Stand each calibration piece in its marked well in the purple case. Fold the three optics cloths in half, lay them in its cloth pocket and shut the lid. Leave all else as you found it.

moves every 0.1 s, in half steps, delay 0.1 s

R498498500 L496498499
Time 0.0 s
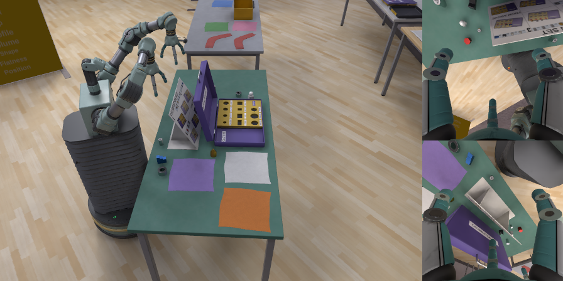C542 R419739634500600500473500596142t500418647i571541647m429541647e404707571 L438741724500600500527500404142t500582647i571459647m429459647e374710734

E492500
E470501
E439502
E406502
R496498500 E377503
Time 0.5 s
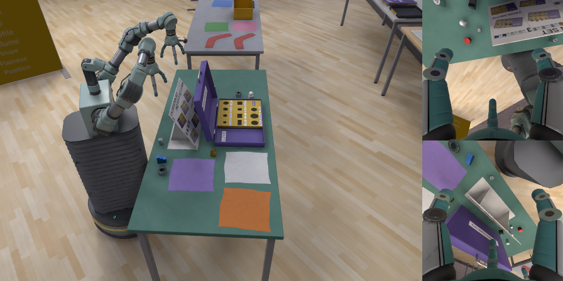C542 R419739634500600500473500596142t500418647i571541647m429541647e404707571 L438741724500600500527500404142t500582647i571459647m429459647e374710734

E358503
E349504
E352504
E367504
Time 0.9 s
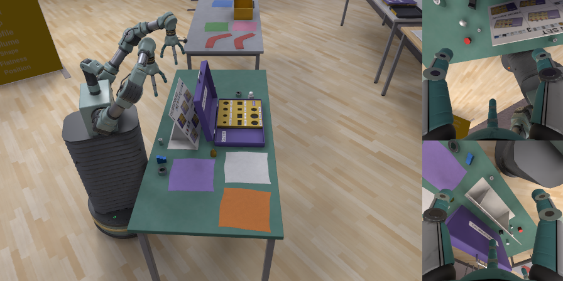C542 R419739634500600500473500596142t500418647i571541647m429541647e404707571 L438741724500600500527500404142t500582647i571459647m429459647e374709734

E392503
E426502
hold
hold
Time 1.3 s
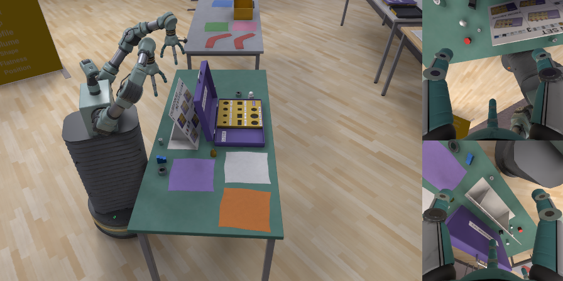C542 R419739634500600500473500596142t500418647i571541647m429541647e404707571 L438741724500600500527500404142t500582647i571459647m429459647e374710734

hold
hold
hold
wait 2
R497506485500494500500t500507500i494496500m506496500
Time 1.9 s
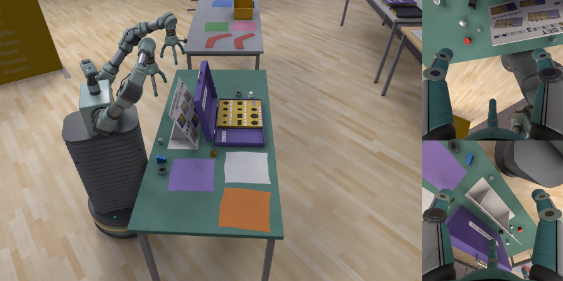C542 R419739634500600500473500596142t500418647i571541647m429541647e404707571 L438741724500600500527500404142t500582647i571459647m429459647e374710734

R498514464500488500500t500512500i490494500m510494500
R499528439500480500500t500511500i490494500m510495500
R500536421500474500500t500509499i491495499m509495499
R501540412500470500500t500506500i491495500m509495500
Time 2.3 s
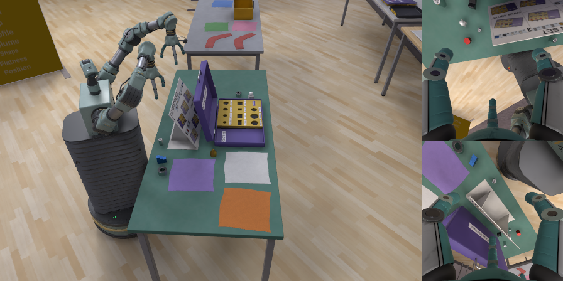C542 R419744625500600500463500593120t500432647i559534647m441534647e404711561 L438741724500600500527500404142t500582647i571459647m429459647e374710734

R500540409500468500500t500505500i490495500m509494500
R499540411500468500500t500505500i490494500m510494500
R499542411498470499500t500507500i490494500m510494500
R499542416498470499500t500508500i490494500m510494500
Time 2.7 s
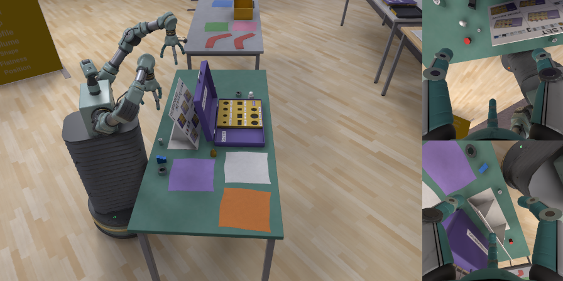C542 R419752608500600500445500583097t500439647i547527647m453527647e400719545 L438741723500600500527500404142t500582647i571459647m429459647e374710734

R501544419498470499500t500508500i490494500m510494500
R499548430500468500500t500508500i490494500m510494500
R501554443500468500500t500509500i490494500m511494500
R501558459500466500500t500509500i491495500m510495500
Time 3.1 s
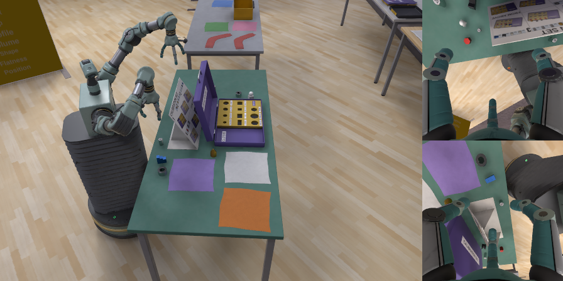C542 R420762594500600501429500571072t500449647i535520647m465520647e396729533 L438741723500600500527500404142t500582647i571459647m429459647e374710734

R503562472498466499500t500511500i495497500m505497500
R502568485498466499500t500512500i496498500m503498500
R501572494500466500500t500508500i499499500
R502574501500464500500t500507498i489494496m511494496
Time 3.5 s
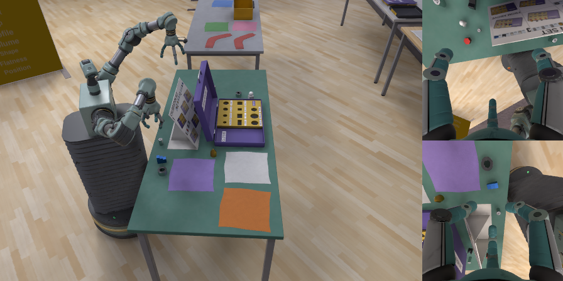C542 R421775590500600500415500553054t500463647i529517647m471517647e396737528 L438741723500600500527500404142t500582647i571459647m429459647e374710734

R502576501500464500500t500503500i499500500m501500500
R502576504500466500500t500508498i491495497m509495497
R501576503500466500500t500501501i504503502m495503502e508532491
R502574504501466498500i504502501m496502501
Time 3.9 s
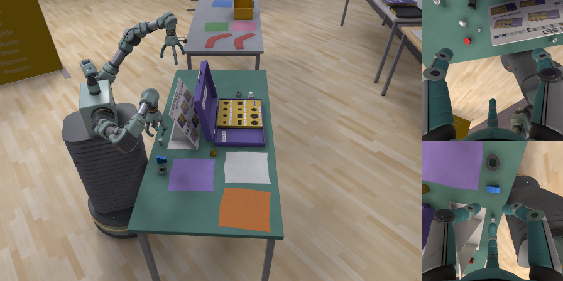C542 R422789590499600500406500533040t500469646i523513645m477513645e398745526 L438741723500600500527500404142t500582647i571459647m429459647e374710734

R502574501501464498500
R503576502501464498500
R502576501500466500500
R502576504500466500500
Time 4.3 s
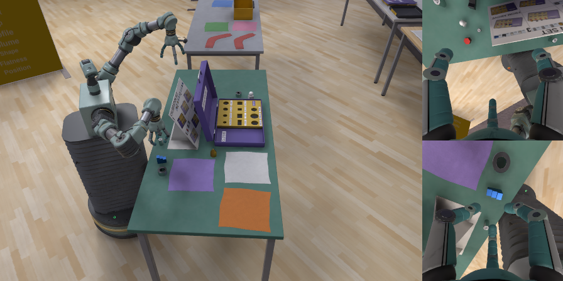C542 R423804590500600500401500510049t500467647i528516646m472516646e400751524 L438741723500600500527500404142t500582647i571459647m429459647e374709734

R502574504500466500500
R502566501501470498500
R500554500501474498500
R499538502501480498500
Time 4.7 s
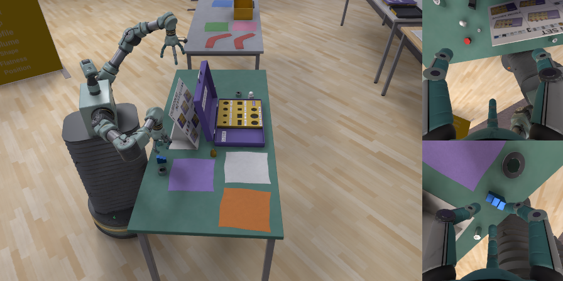C542 R423817590500600500400500490049t500467647i528516646m472516646e401756524 L438741723500600500527500404142t500582647i571459647m429459647e374709734

R499526502500486500500
R499514502
hold
hold
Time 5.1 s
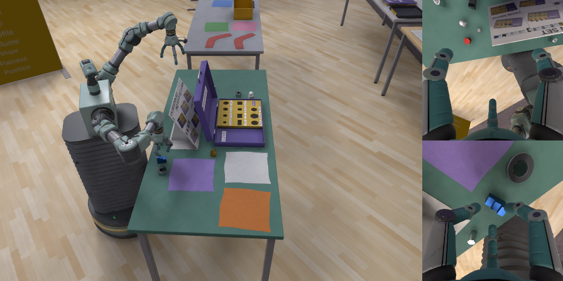C542 R424821591499600500401500484049t500467647i528516646m472516646e402758524 L438741723500600500527500404142t500582647i571459647m429459647e374709734

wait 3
R496494502
hold
R496494502
hold
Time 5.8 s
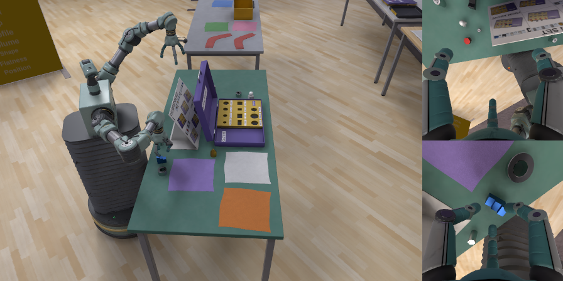C542 R423821591500600501401500484049t500467647i528516646m472516646e402758524 L438741723500600500527500404142t500582647i571459647m429459647e374709734

hold
hold
R497506501
R497516501
R497532501e505504503
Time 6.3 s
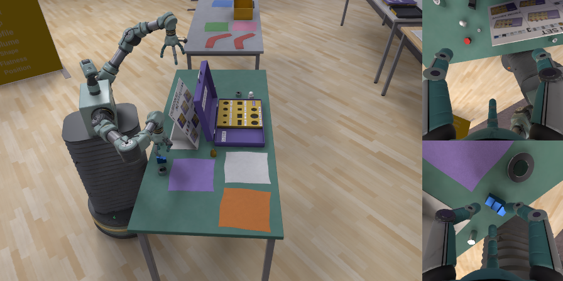C542 R423822591500600500401500484049t500467647i528516646m472516646e402758524 L438741723500600500527500404142t500582647i571459647m429459647e374709734

R499540502e509508505
R497546501
R497546501
R497542501
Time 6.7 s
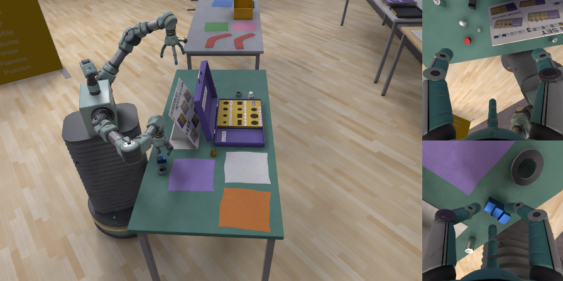C542 R423831591499600500401499484049t500467647i528516646m472516646e403761524 L438741723500600500527500404142t500582647i571459647m429459647e374709734

R497534501
R496524502
R497516501
hold
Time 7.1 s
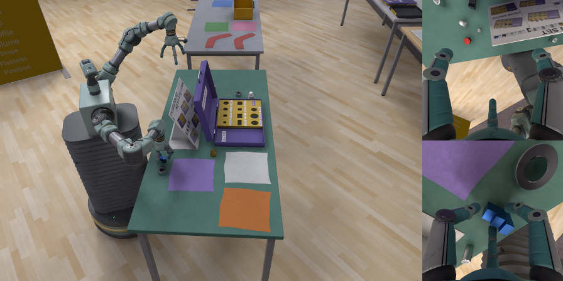C542 R423836591499600500401499484049t500467647i528516646m472516646e404763525 L438741723500600500527500404142t500582647i571459647m429459647e374709734

R499502502
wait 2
R497496501
Rt500505500i497498500m503498500
Ri496498500m504498500
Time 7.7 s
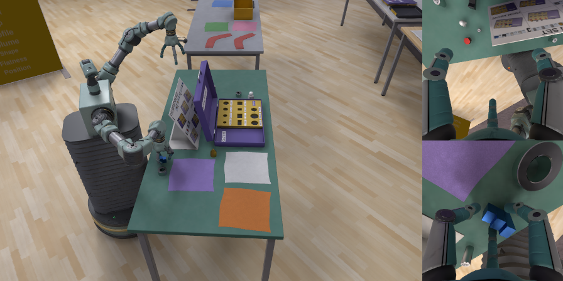C542 R423837591500600501401500484049t500467647i528516646m472516646e404763525 L438741723500600500527500404142t500582647i571459647m429459647e374709734

Rt500506500i496498500m504498500
Rt500505500i496498500m504498500
Rt500505500i496498500m504498500
Rt500505500i496498500m504498500
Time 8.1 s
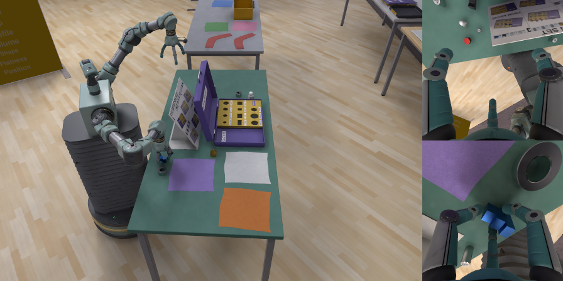C542 R423837591500600501401500484037t500474647i524514646m477514646e404763525 L438741723500600500527500404142t500582647i571459647m429459647e374709734

Rt500505500i496498500m504498500
Rt500500499i496498500m504497500
Ri496498500m504497500
Rt500499500i496497500m500499500
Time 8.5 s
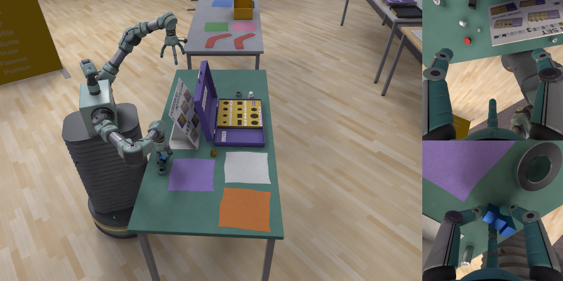C542 R423837591500600501401500484029t500477647i519511647m481511647e404763525 L438741723500600500527500404142t500582647i571459647m429459647e374709734

Rt500502500i498499499m503499499
Rt500507498i493496496m508496496
Rt500507497i492495495m510495495
Rt500508497i490495495m511494495
Rt500508496i488494494m513493494
Rt500509496i487494494
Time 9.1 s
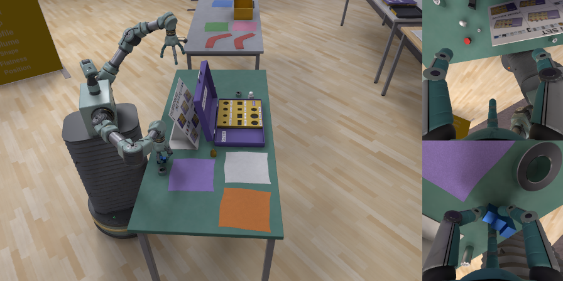C542 R423837591500600501401500484024t500479646i517509646m482510646e404763525 L438741723500600500527500404142t500582647i571459647m429459647e374709734

Rm514493493
hold
R497494501t500509496i486493493m515493493
R497478501
R499458502t500510496i485493493
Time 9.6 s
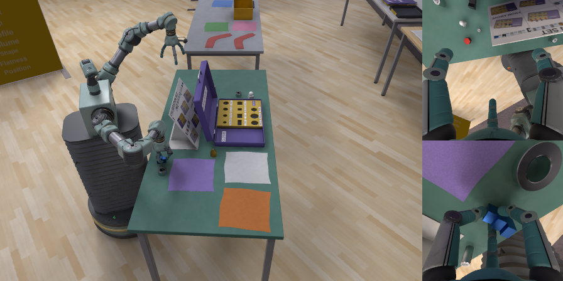C542 R423837591500600500401500484024t500480645i517509646m482509646e404763524 L438741723500600500527500404142t500582647i571459647m429459647e374709734

R503436499m516493492
R509426496498504499500
R524440491500516500500t500511495i482492491m518491490
R539464486500528500500i481491490
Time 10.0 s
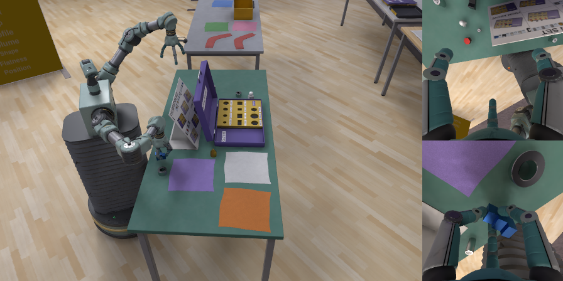C542 R425826590500600500401500486023t500481645i517509646m483510646e402759524 L438741723500600500527500404142t500582647i571459647m429459647e374709735

R549486480500536500500t500511495m519491490
R553494478500538500500i482492490
R554496479500536500500e508492510
R554496479498536499500e512492512
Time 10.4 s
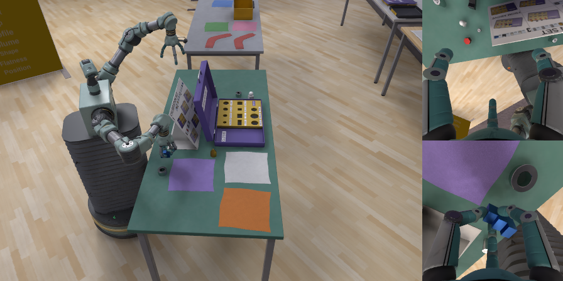C542 R434823586500600501400500508023t500481645i517509646m482509646e402759524 L439741723500600500527500404142t500582647i571459647m429459647e374709734

R556496480498536499500
R554498479498538499500
R555498477500538500500
R555498477500538500500
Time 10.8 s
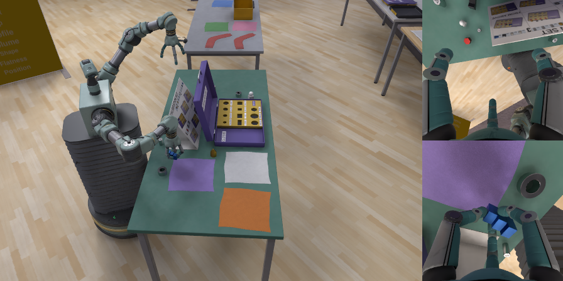C542 R445823582500600500405500531023t500481645i517509646m482509646e404759525 L438741723500600500527500404142t500582647i571459647m429459647e374709734

R554496479500538500500
R554496479498536499500
R554496479498536499500
R556496480499536497500
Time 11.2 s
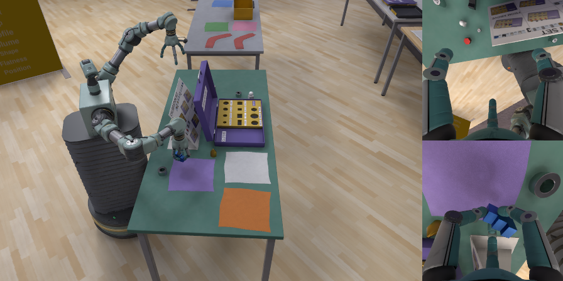C542 R456824578499600500415499553023t500481645i517509646m482509646e407759528 L438741723500600500527500404142t500582647i571459647m429459647e374709734

R556496480499538497500
R555498477501538498500
R555496477500538500500
R555496477500536500500i481493491m520492490
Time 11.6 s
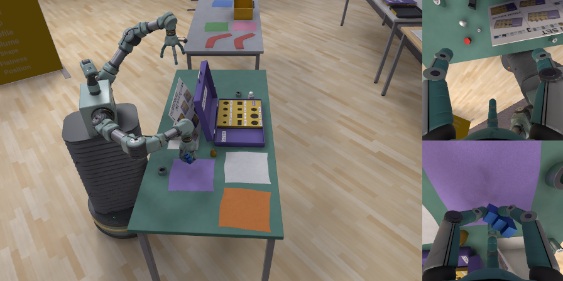C542 R467824573500600501431499572023t500481645i517509646m482509646e411759531 L438741723500600500527500404142t500582647i571459647m429459647e374709734

R554496479498536499500
R554496479498536499500
R554496479498538499500
R556496480499538497500
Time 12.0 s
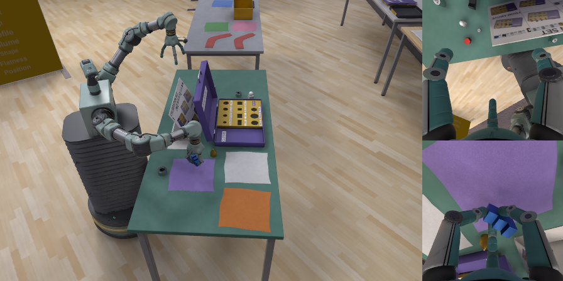C542 R477824569499600500449500586023t500481645i517510646m483510646e416759537 L438741723500600500527500404142t500582647i571459647m429459647e374709735

R554498479499538497500
R554496479501536498500
R554496479500536500500
R554496479500538500500
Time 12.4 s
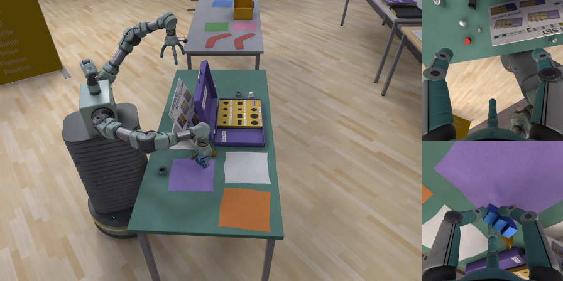C542 R488824565500600501472499596023t500481645i517510646m483510646e422760544 L438741723500600500527500404142t500582647i571459647m429459647e374709735

R554496479498538499500
R554498479498536499500
R549504480498534499500i480493490m521493490
R542514483499530497500
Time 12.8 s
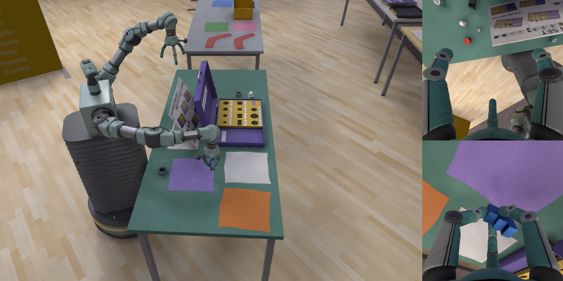C542 R499824560499600500495500600023t500481645i517510646m483510646e429763557 L438741723500600500527500404142t500582647i571459647m429459647e374709735

R528530488499522497500
R512542495
R500544500
R495534501
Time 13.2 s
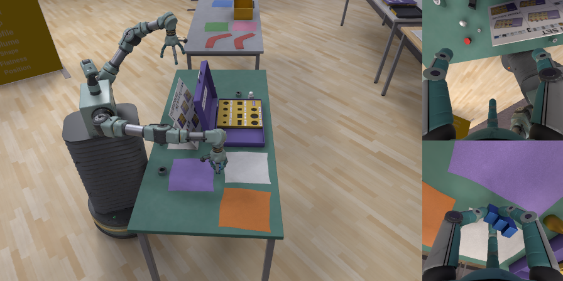C542 R505831558500600500507500600023t500482645i517510646m483511646e434770566 L439741723500600500527500404142t500582647i571459647m429459647e374709735

R493518500t500509496m521492488
R493504500
hold
hold
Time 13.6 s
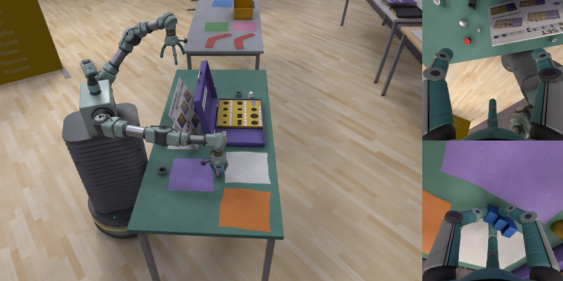C542 R505835558500600500507500600023t500481645i517510646m483510646e434772566 L438741723500600500527500404142t500582647i571459647m429459647e374709735

hold
R492496502
R492498502
R492500502
R494502503
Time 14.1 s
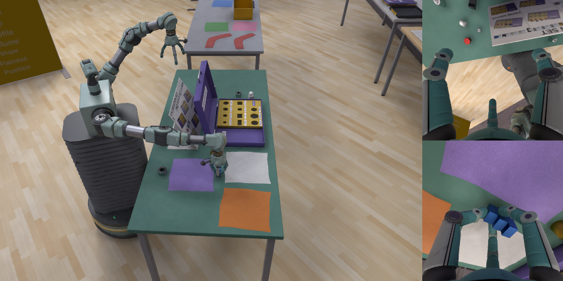C542 R505835558500600500507500600023t500481645i517510646m483510646e434772566 L438741723500600500527500404142t500582647i571459647m429459647e374709735

R494504503
R494504503
R492504502
R492504502
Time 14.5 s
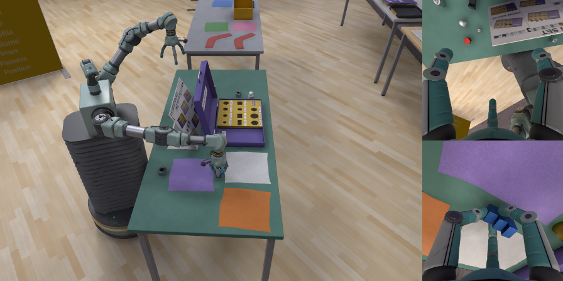C542 R505837558500600500507500600023t500481645i517510646m483510646e434773566 L438741723500600500527500404142t500582647i571459647m429459647e374709735

R492504502
R494496503
hold
R494496503
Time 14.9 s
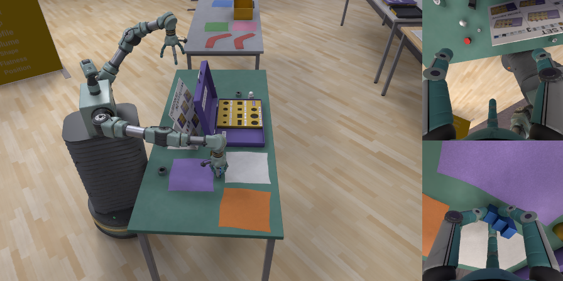C542 R505837558500600500507500600023t500481645i517510646m483510645e434773567 L438741723500600500527500404142t500582647i571459647m429459647e374709734

hold
hold
hold
Rt500507497i485495493m516494493
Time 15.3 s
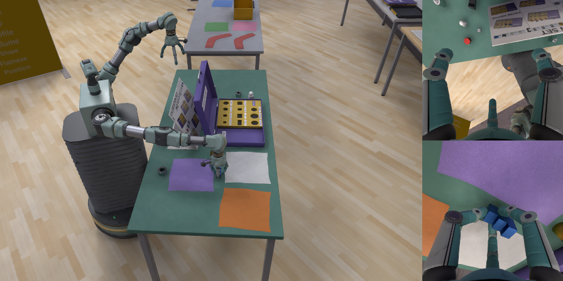C542 R505837558500600500507500600023t500481645i517510646m483510645e434773566 L438741723500600500527500404142t500582647i571459647m429459647e374709735

Rt500502499i495498498m506498498
Rt500499500i501500500m499500500
Rt500498500i502501500m498501500
Rt500497500i502502500m498502500
Rt500496500i503503500m497503500
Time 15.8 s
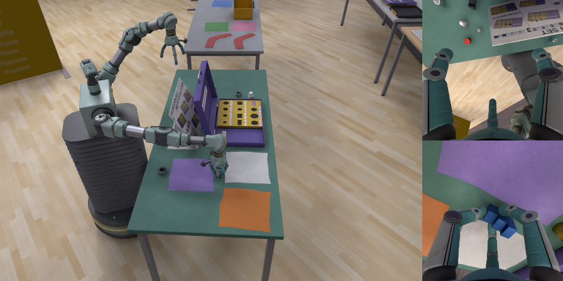C542 R505837558500600500507500600028t500479646i519510646m480510646e434773566 L438741723500600500527500404142t500582647i571459647m429459647e374709735

Rt500493500i507505500m494505500
Rt500493501
Rm496502501
Rt500497501i502501501
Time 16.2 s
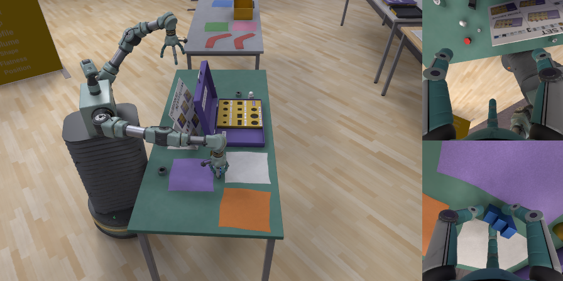C542 R505837558500600500507500600042t500471646i525515646m475515646e434773566 L438741723500600500527500404142t500582647i571459647m429459647e374709735

Rm498500500
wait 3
R492476502t500496500i504502500m497502501
R491456504t500488500i511506500m490506501
R488428505t500488500i511506500m489507500
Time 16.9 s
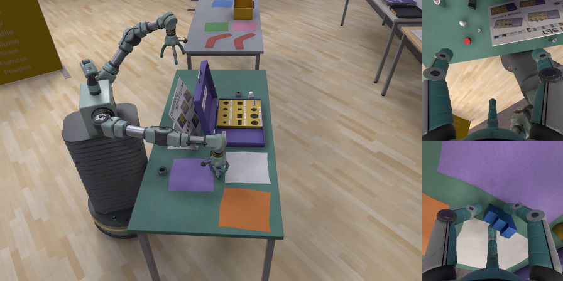C542 R505835558500600500507500600050t500467647i528516647m472516647e434771566 L439741723500600500527500404142t500582647i571459647m429459647e374709735

R482416503500498500500
R469428505500492500500
R455450506499486502500m499501500
R440472507499480502500
